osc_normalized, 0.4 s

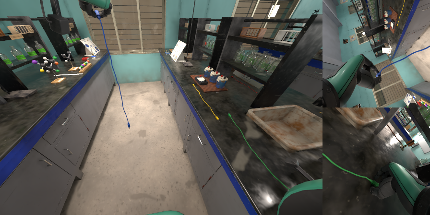R 104 -575 15, -9 -1 -100, 5 -100 0, 16, tips 15 25 125, 15 68 126, 7 44 74, -10 41 66, -22 40 59. L 586 128 572, 88 32 -34, -34 94 0, 1, tips 15 -35 124, 16 -58 125, 7 -45 64, -10 -42 57, -22 -42 52. Base. Head -8 38. Camera 96 -12 558, 77 -11 -63, -14 -99 0

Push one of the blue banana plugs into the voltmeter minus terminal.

[0.000, 0.000, 0.000, 0.000, 0.000, 0.000, 0.65, 0.000, 0.000, 0.000, 0.000, 0.000, 0.000, 0.000, 0.000, 0.000, 0.000, 0.000, 0.000, 0.000, 0.000, 0.000, 0.000, 0.000, 0.000, 0.000, 0.000, 0.000, 1.00, 0.000, 0.000, 0.000, 0.000, 0.000, 0.000, 0.000, 0.000, 0.000, 0.000, 0.000, 0.000, 0.000, 0.000, 0.000, 0.000, 0.000, 0.000, 0.000, 0.000]
